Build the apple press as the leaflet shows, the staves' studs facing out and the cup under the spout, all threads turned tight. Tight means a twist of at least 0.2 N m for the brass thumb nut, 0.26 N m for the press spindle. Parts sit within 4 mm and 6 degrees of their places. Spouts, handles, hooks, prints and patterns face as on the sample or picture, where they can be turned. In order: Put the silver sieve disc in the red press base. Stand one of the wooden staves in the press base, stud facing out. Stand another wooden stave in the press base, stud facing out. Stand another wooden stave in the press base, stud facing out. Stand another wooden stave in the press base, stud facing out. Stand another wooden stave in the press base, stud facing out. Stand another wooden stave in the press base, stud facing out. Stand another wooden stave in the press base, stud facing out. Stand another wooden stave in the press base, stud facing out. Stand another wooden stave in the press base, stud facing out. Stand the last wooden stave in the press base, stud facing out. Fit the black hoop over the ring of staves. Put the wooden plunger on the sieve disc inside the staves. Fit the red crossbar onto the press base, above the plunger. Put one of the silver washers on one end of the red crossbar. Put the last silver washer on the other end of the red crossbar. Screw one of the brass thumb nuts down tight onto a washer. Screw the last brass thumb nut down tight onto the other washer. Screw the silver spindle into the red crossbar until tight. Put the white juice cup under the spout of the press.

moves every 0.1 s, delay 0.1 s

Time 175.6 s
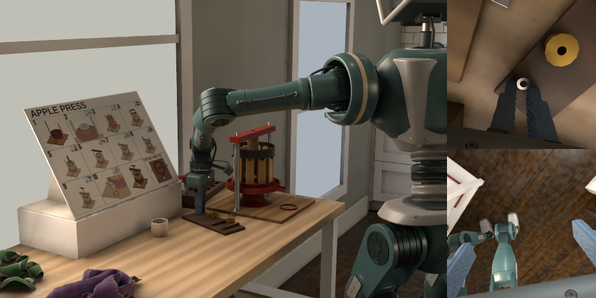C512 R672589752500600500594500533110e740530720 L482651698496600502465500406013e497560633

L500460502
L502452502
L502447502
L504447504
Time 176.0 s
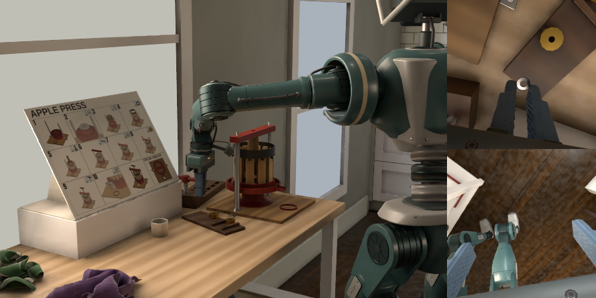C512 R672589752500600500594500533110e740530720 L482634698496600502465501406013e497556628

L512453512499501500500
L520460521
L527467529
L530470532
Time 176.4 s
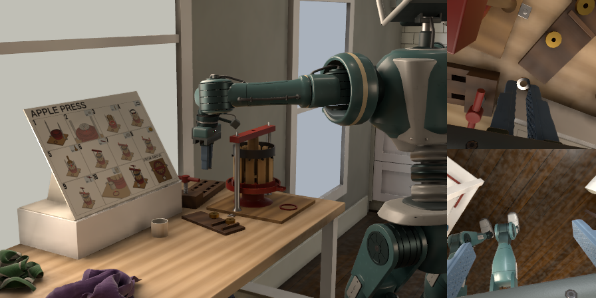C512 R672589752500600500594500533110e740530720 L490614706496600502464500407013e497552631

L532472533e500493532
L532473533500501500500
L532472534
L532472534
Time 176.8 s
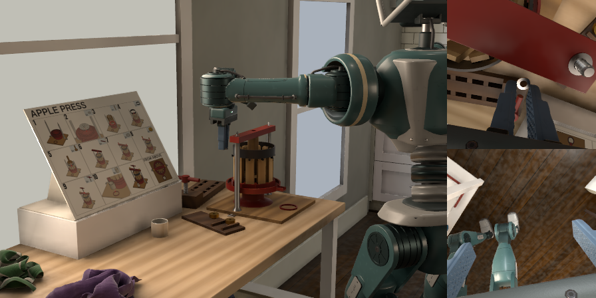C512 R672589752500600500594500533110e740531720 L503602720496600501464500407013e498549645

L533473534
L533476534
L535480536
L536486537500501500500
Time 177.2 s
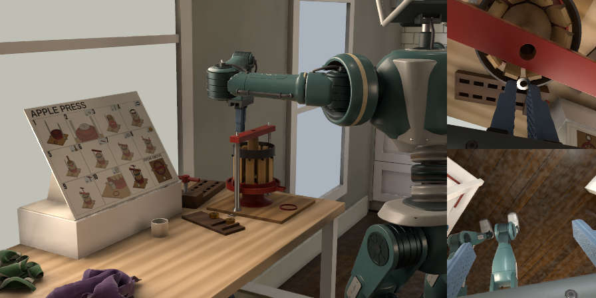C512 R672589752500600500594500533110e740531720 L517592735496600501464500407013e502546661

L536490537
L533492535
L527494528
L520496521
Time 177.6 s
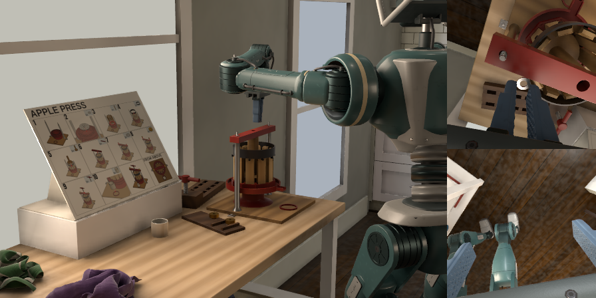C512 R672589752500600500594500533110e740531720 L530588749496600501463500407013e511544677

L511498511
hold
hold
hold
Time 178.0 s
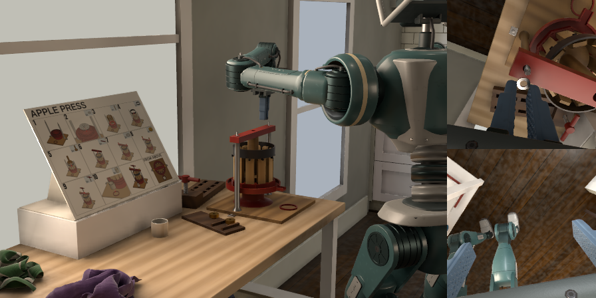C512 R672589752500600500594500533110e740531720 L533587752496600501463500407013e513544680

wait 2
L502501499
L503502497
L504503496
L504503496
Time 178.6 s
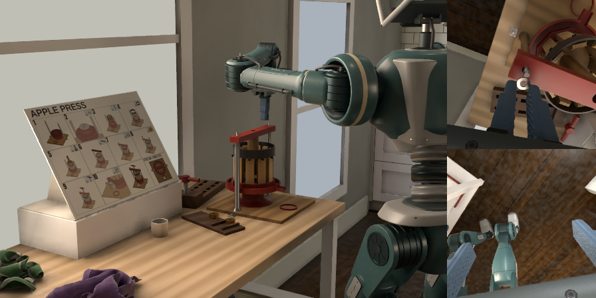C512 R672589752500600500594500533110e740531720 L534588751496600502463500407013e513544680

L503504498
L501505500
L500506500
L500506500
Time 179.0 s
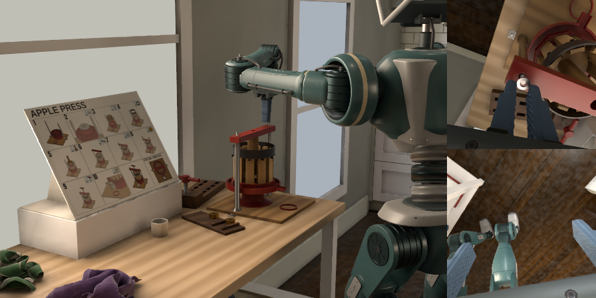C512 R672589752500600500594500533110e740531720 L535589750496600502463500407013e512545679

L500507500
L500506500
L500506500
L500506500
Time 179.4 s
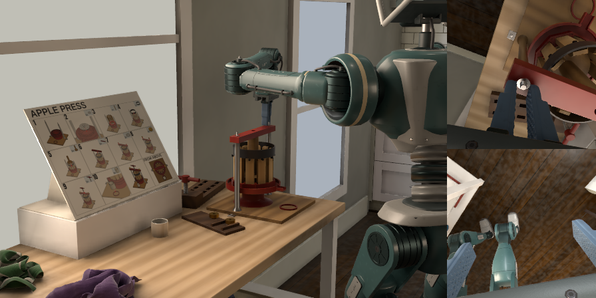C512 R672589752500600500594500533110e740531720 L535592750496600501463500407013e512546679

hold
L500500500
hold
hold
